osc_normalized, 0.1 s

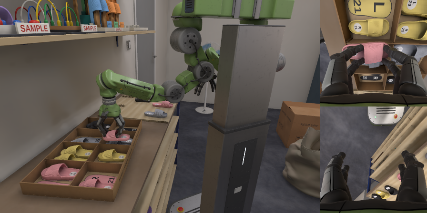R 355 -155 163, 0 0 -100, 0 100 0, 126, tips 18 -74 147, 18 74 147, -18 74 147, -18 -74 147. L 120 548 110, 1 0 -100, 50 86 0, 43, tips 19 29 146, 18 -30 146, -18 -28 147, -18 29 147. Base. Camera -761 706 575, 85 -39 -36, -41 -91 1

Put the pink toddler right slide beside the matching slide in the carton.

[0.000, 0.000, 0.000, 0.000, 0.000, 0.000, -1.00, 0.000, 0.000, 0.000, 0.000, 0.000, 0.000, 0.000, 0.000, 0.000, 0.000, 0.000, 0.000, -0.134, 0.056, -0.013, -0.004, -0.008, 0.007, 0.55, 0.000, 0.000, 0.000, 0.000, 0.000, 0.000, 0.000, 0.000, 0.000, 0.000, 0.000, 0.000, 0.000, 0.000, 0.000]
